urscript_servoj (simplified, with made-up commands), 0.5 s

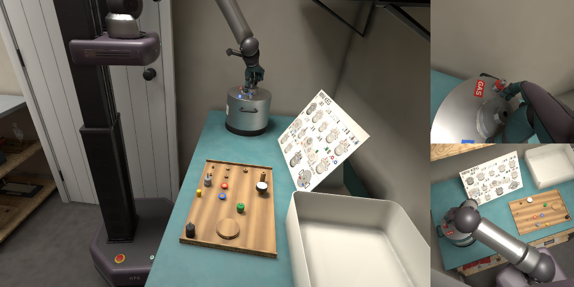R joints -31 66 -25 91 -75 -43 53, 568 205 999, 1 0 -100, 52 85 1, 82, tips 16 -2 124, 24 95 125, 7 95 125, -10 40 66, -21 39 59. Torso joints 936. Base. Camera 285 -992 1394, 9 85 -51, 100 -8 4
servoj([-0.5399, 1.1437, -0.4446, 1.5879, -1.3078, -0.7470, 0.9165])
rq_move(37)
set_thumb([0.016, -0.002, 0.124])
set_index([0.024, 0.095, 0.125])
set_middle([0.007, 0.095, 0.125])
set_ring([-0.010, 0.040, 0.066])
set_little([-0.021, 0.039, 0.059])
set_torso([0.936])
set_base([0.000, 0.000, 0.0000])

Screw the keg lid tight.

servoj([-0.4495, 1.3690, -0.5254, 1.0140, -1.9951, -1.4020, 0.6296])
rq_move(33)
set_thumb([0.015, -0.003, 0.124])
set_index([0.024, 0.096, 0.125])
set_middle([0.007, 0.096, 0.125])
